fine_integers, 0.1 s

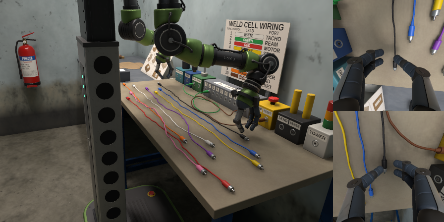R 353 -336 46, 11 1 -99, 99 13 11, 22, tips 0 -20 146, 12 19 147, -12 19 147. L 341 401 72, 13 -2 -99, -98 12 -14, 21, tips 0 20 145, 12 -18 147, -12 -19 147. Base. Camera -262 -988 436, 38 85 -37, 92 -40 2
35334,-33604,4601,20254,23010,1230,2155,0,-1975,14566,1151,1907,14670,-1152,1872,14674,34067,40084,7223,-20251,22839,-1642,2103,0,1966,14549,1151,-1837,14681,-1152,-1856,14659,0,0,0

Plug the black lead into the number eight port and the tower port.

34773,-33456,4305,21070,22145,1263,2118,0,-1967,14570,1152,1919,14666,-1152,1843,14634,33215,44587,5113,-22216,21788,-470,2106,0,1888,14559,1151,-1802,14637,-1152,-1813,14651,3,-2,-1
